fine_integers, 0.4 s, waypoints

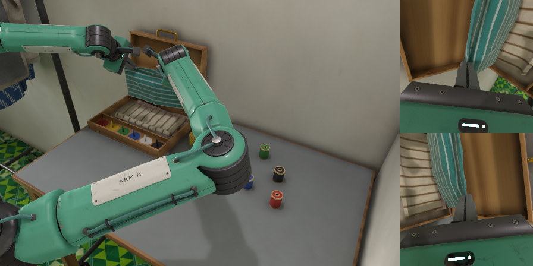R 736 -292 195, 71 32 -63, 69 -12 71, 2. L 769 -109 194, 71 -2 -70, -69 12 -71, 2. Base. Camera -117 -672 676, 75 26 -61, 33 -95 0
73604,-29238,19521,18152,18435,11424,187,76898,-10860,19358,-16256,18546,-7073,179,0,0,0

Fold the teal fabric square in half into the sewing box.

75464,-29407,18103,17608,17902,11801,235,79214,-11124,17901,-15661,18128,-7731,132,0,4,7
